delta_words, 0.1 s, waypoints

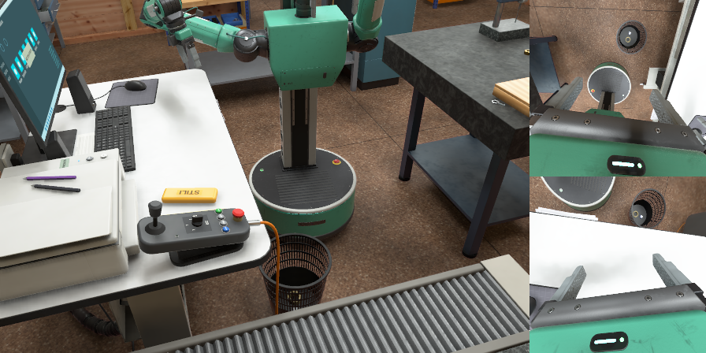R -298 634 1543, 23 97 -5, 52 -17 -84, 110. L 184 415 1335, 0 100 0, -99 0 -11, 110. Camera 1724, -3 60 80, 100 5 0

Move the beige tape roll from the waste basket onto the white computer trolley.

R right 20 down 50 near 16 tipnear 1 ccw 7 tipright 8 L right 0 tipaway 0
